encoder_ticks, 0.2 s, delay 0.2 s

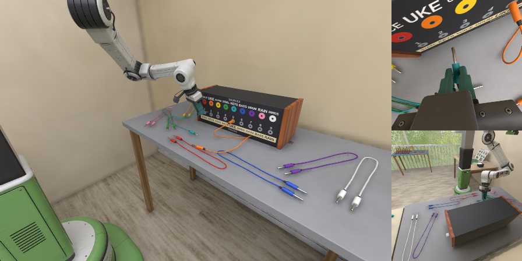R joints -44 50 103 118 -29 -86 -58, 697 -185 952, 39 -10 -92, -28 -96 -1, 13. Torso joints 600. Base. Camera 4 -770 1289, 67 60 -45, 66 -75 -3
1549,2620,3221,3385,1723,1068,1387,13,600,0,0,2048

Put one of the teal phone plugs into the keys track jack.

1576,2557,3187,3305,1788,1051,1305,0,600,0,0,2048
